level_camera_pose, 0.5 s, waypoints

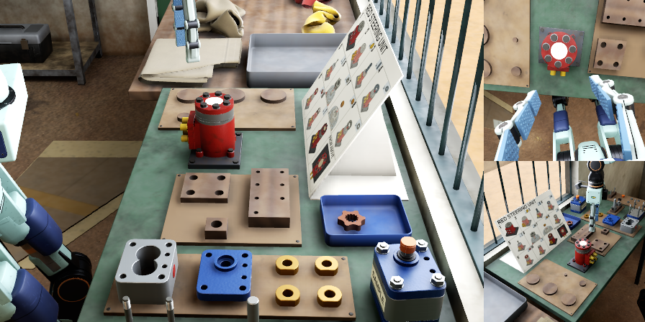R -118 448 1143, 0 100 0, 31 0 -95, 80. Base. Camera 1527, -1 53 85, 100 2 0
R471612536500600500531500405080 B500500500

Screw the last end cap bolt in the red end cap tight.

done
